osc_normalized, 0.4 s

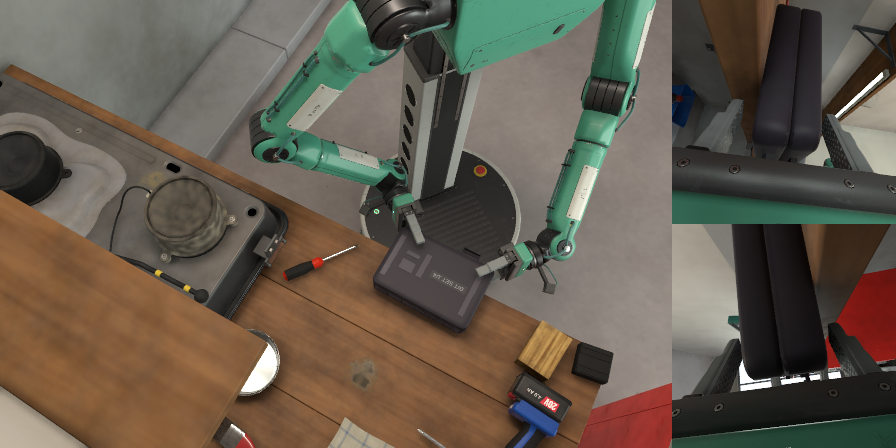R 288 -259 30, 100 -7 0, 0 1 -100, 87. L 417 -160 25, 2 -100 -1, -2 -1 100, 80. Camera 732 -558 1321, -41 10 -91, 37 93 -7

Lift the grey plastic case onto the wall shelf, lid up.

[-0.001, 0.003, 0.000, -0.005, 0.010, 0.006, 0.78, 0.000, 0.004, 0.001, -0.001, 0.005, -0.001, 0.77]
